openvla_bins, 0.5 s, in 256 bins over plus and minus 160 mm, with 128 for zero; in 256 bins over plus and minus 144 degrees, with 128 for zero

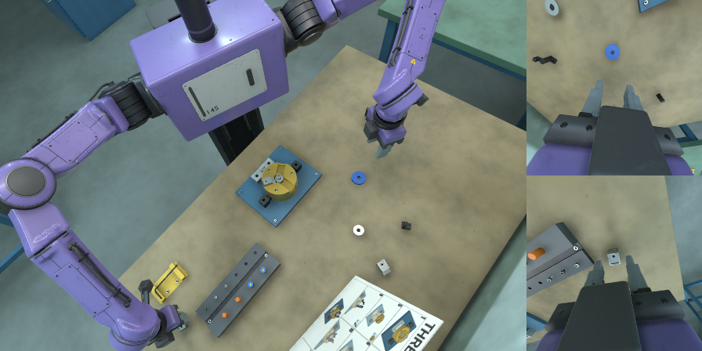R -228 388 806, 15 41 90, -86 51 -9, 42. L 300 -78 813, 14 42 90, -29 -85 44, 40. Base. Camera 898, -15 -41 -90

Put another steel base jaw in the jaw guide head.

128 128 128 128 128 128 113 141 132 140 128 128 128 108 128 128 128
